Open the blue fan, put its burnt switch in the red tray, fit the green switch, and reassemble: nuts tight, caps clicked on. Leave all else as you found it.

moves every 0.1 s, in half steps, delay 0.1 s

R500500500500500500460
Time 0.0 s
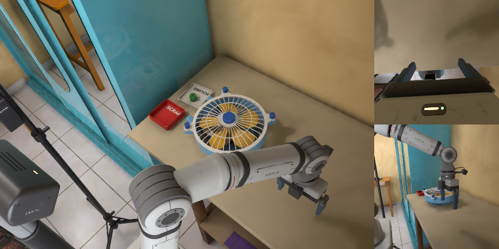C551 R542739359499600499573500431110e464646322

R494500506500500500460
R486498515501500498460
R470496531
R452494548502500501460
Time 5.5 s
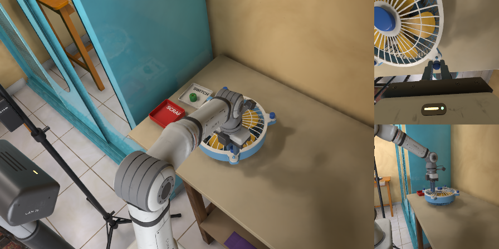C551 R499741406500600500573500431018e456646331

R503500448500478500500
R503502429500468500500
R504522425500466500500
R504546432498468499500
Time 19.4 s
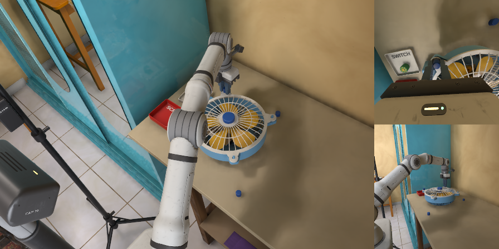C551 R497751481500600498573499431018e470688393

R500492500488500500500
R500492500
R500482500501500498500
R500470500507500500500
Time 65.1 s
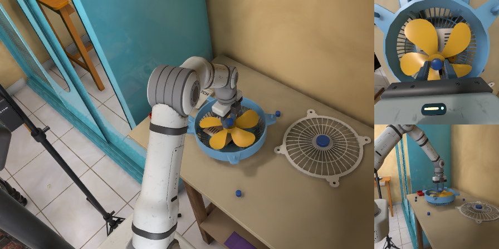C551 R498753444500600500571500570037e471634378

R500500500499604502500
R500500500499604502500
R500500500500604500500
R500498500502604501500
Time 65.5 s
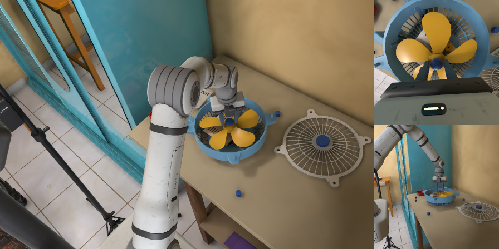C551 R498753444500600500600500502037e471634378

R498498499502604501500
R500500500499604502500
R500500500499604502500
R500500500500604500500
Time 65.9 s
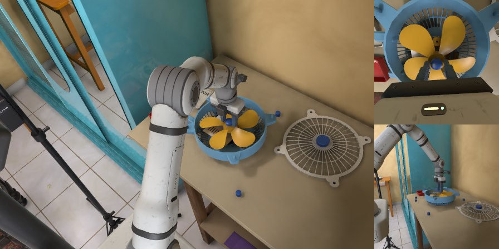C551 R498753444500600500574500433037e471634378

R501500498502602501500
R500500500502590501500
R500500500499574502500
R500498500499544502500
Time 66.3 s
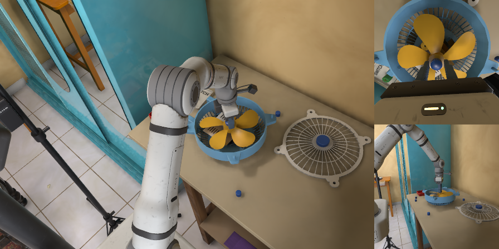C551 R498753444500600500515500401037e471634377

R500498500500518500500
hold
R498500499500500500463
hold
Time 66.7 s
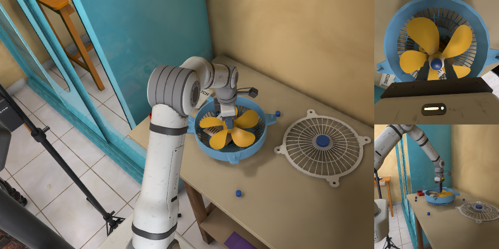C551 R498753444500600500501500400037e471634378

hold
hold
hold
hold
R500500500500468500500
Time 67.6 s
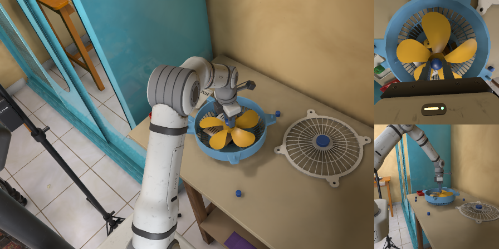C551 R498753444500600500549500413027e471634378

R500500500501388498500
R500500500501386498500
R500500500501386498500
R500500500501388498500
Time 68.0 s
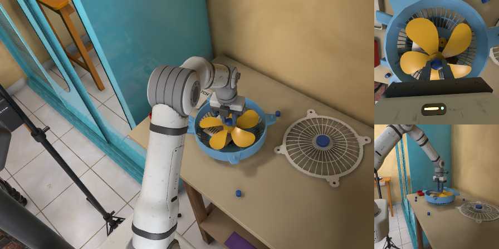C551 R498753444499600500597501476027e471634377

R500500500499388497500
R500500500501388498500
R500500500501388498500
R500500500502388497500
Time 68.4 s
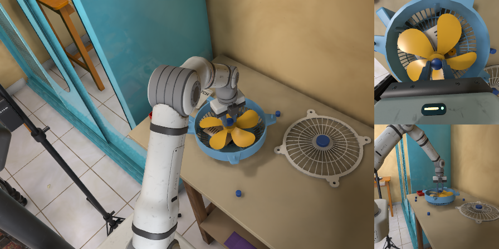C551 R498753444499600500584501554027e472634378

R500500500502388497500
R500500500502394497500
R500500500502404497500
R500500500503428499500
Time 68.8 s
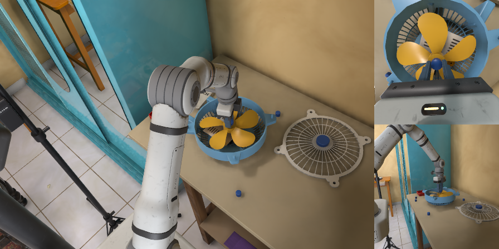C551 R498752444500600500522500598027e471634378

R500500500500454500500
R500496500500478500500
R500494500
hold
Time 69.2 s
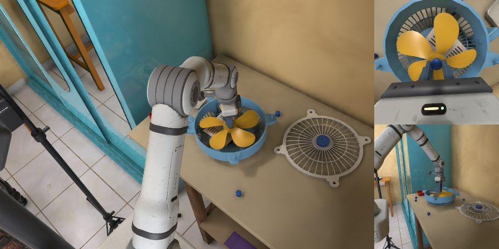C551 R498752444500600500492500600027e471634377

hold
hold
R498484499
R497472493500498500500
R489468468500488500500
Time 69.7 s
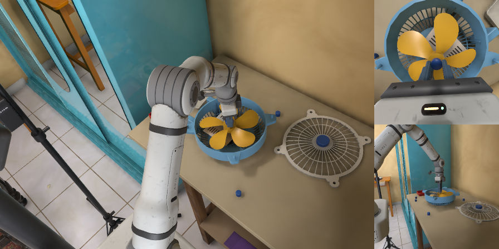C551 R498751444500600500493500600027e471633377

R477474437500474500500
R468482410500464500500
R462494397500458500500
R462504393498456499500
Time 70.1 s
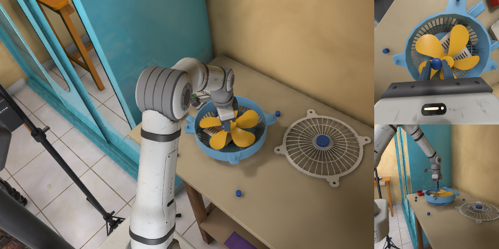C551 R494745432500600501477499597027e467625367

R462512393498456499500
R464530398498458499500
R467552407500462500500
R474578431500470500500
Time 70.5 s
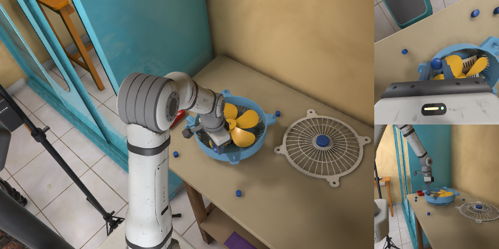C551 R485748410500600501447500585027e463617356

R483594452500480500500
R491592473498488499500
R497576486
R498552496
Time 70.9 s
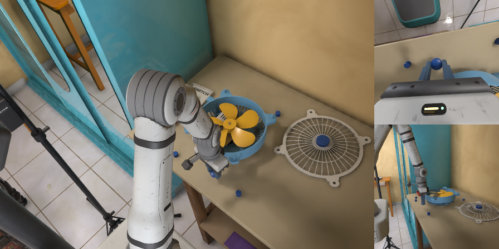C551 R481766399500600500434500575027e466622364

R498534499
R500516500
hold
hold
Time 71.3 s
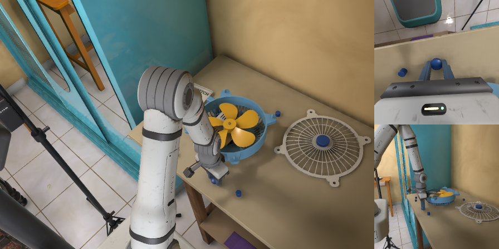C551 R481774398501600500434500575027e469627370

R500504500499500502515
hold
R500504500500500500500
hold
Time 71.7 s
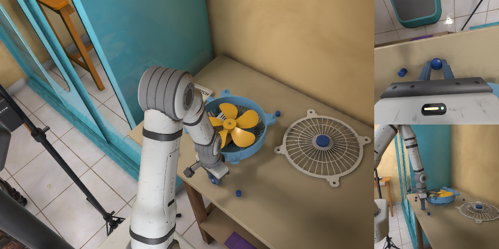C551 R481774398500600500434500575028e469627370

hold
hold
R500492500
R500482500
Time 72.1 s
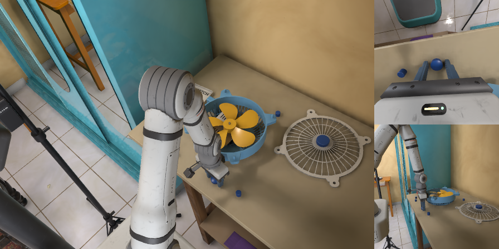C551 R481774398500600500433500575042e469628371

R502460501
R501436503
R504418512500502500500
R509410524500504500500
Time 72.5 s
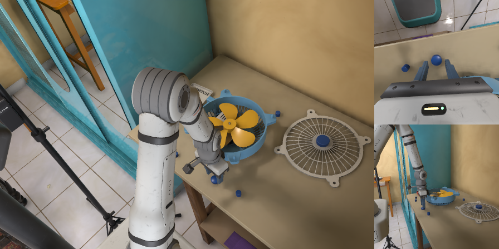C551 R481767398500600500433500575042e467622364

R515414544500506500513
R520426564500510500500
R527444579499512502500
R529462590499512502500
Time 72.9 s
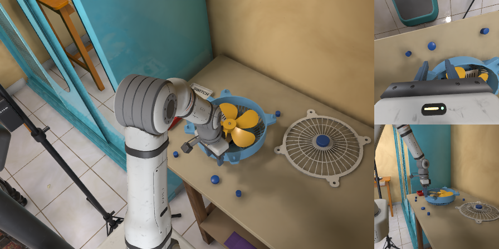C551 R483751405500600501436500577042e462616354

R531478596500514500500
R531490599500514500500
R532496594500514500500
R531500587502514501500
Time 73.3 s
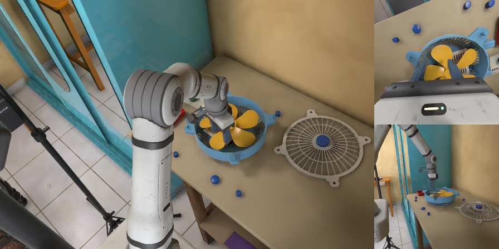C551 R491743427500600500445500584055e465622363

R523500570503510499500
R514500546501506498500
R508500526500504500500
hold
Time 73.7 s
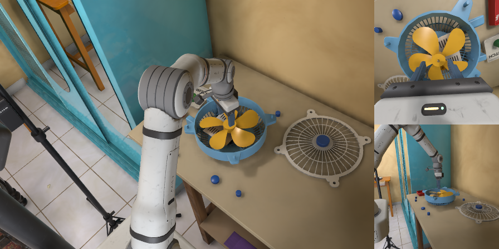C551 R496743442500600500452500587055e469628372

hold
hold
hold
hold
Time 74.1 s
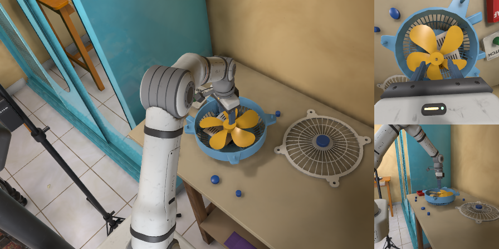C551 R496743443500600500452500588055e469629373

R500512500
R500528500501502498500
R500544500
R500550500500504500500
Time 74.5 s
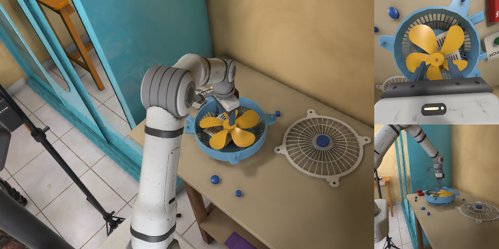C551 R497746443500600500453500588055e469630374

R500544500
R500532500
R498516499
R500506500
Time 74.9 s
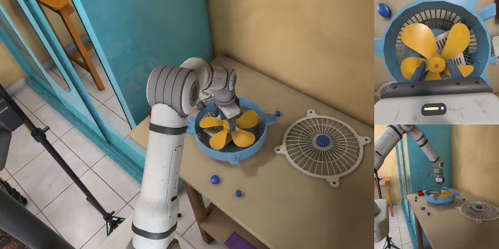C551 R497755443500600500454500589055e471634378

R500504500500500500460
R500504500500500500460
R501504498498500499460
R499504497497500501460
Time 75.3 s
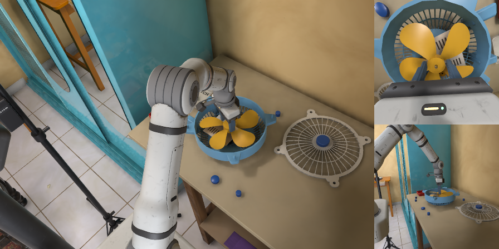C551 R497755443500600501454499589046e471634378

R499504497497498501490
R499504497498498499490
R499504497498498499490
hold
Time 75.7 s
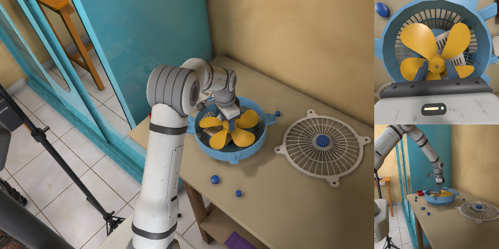C551 R497755443500600501455499589044e471634378

R499500497
R499490497
R499480497
R501474498
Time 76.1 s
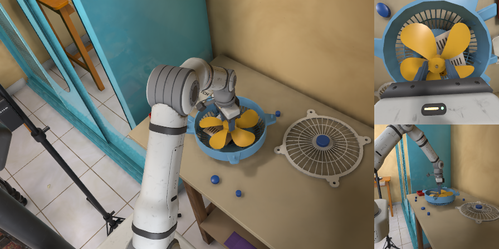C551 R497754443500600500454500589044e471634378

R500480500
hold
R500496500
hold
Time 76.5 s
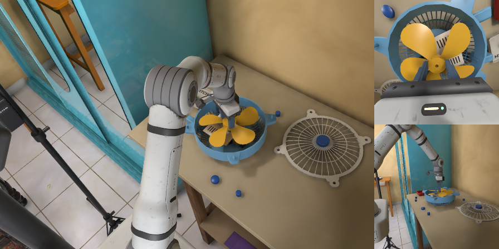C551 R497751443500600500454500589044e470632376

hold
R500486500
R500472500500502500500
R504460493500506500500
R509456485500512500500
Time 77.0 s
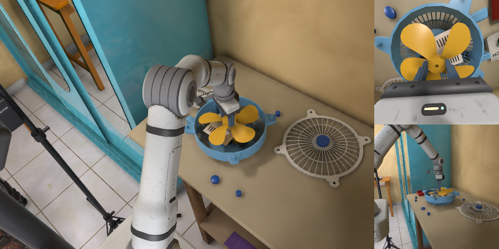C551 R497747443500600500455500589044e470631375

R525468463500530500500
R540486442500550500500
R554500423500566500500
R560500413499572502500
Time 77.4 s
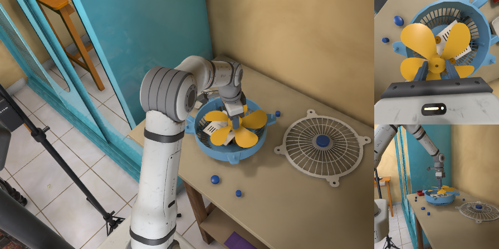C551 R503742434500600500480500598044e471626368

R562500409500576500500
R562500409500578500500
R562500409500576500500
R562498409500576500500
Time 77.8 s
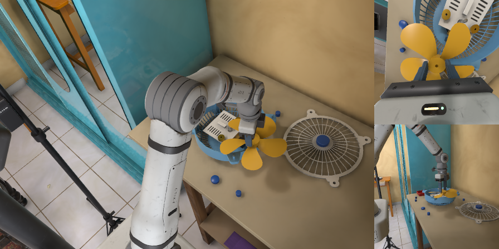C551 R515742414500600501535499594044e475622358

R562500409500576500500
R561500411499578502500
R561500411497578501500
R562500409498576499500
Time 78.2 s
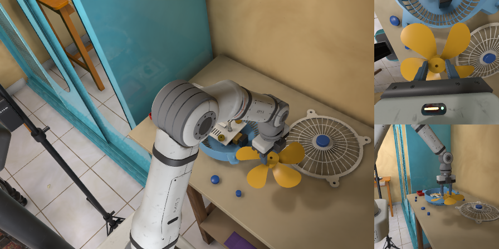C551 R527742398500600501575500566044e480619349

R562498409498576499500
R562500409500576500500
R561510411500576500500
R560520413500574500500
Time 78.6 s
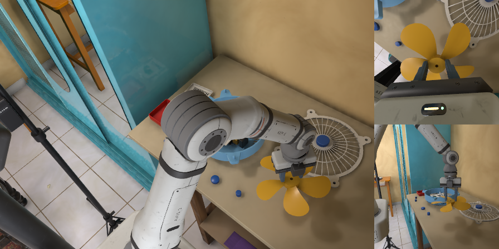C551 R541743376500600501600500508044e485618341

R557536418499570502500
R552554426499564502500
R540576442498550499500
R529588459498536499500
